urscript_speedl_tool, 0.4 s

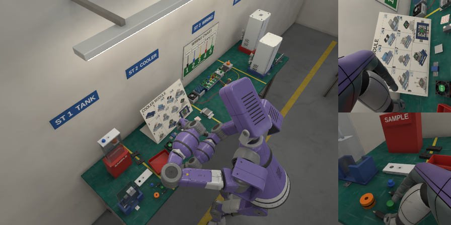R -19 1410 564, -37 71 -60, -85 0 52, 14, tips 15 27 124, 15 67 125, 7 44 74, -10 40 66. L 53 1158 790, -47 88 -3, 6 0 -100, 9, tips 16 -29 125, 15 -64 126, 7 -44 74, -10 -41 66. Base. Camera 1454, 0 78 63, 100 1 0

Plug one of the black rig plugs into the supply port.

speedl(in_tool([0.002, 0.004, 0.085, -0.01, 0.00, 0.02]), a=5) # right
rq_move(219) # right
set_thumb([0.000, 0.000, 0.000]) # right
set_index([0.000, 0.000, 0.000]) # right
set_middle([0.000, 0.000, 0.000]) # right
set_ring([0.000, 0.000, 0.000]) # right
speedl(in_tool([0.000, 0.000, 0.000, 0.00, 0.00, 0.00]), a=5) # left
rq_move(231) # left
set_thumb([0.000, 0.000, 0.000]) # left
set_index([0.000, 0.000, 0.000]) # left
set_middle([0.000, 0.000, 0.000]) # left
set_ring([0.000, 0.000, 0.000]) # left
set_base([0.000, 0.000, 0.000])
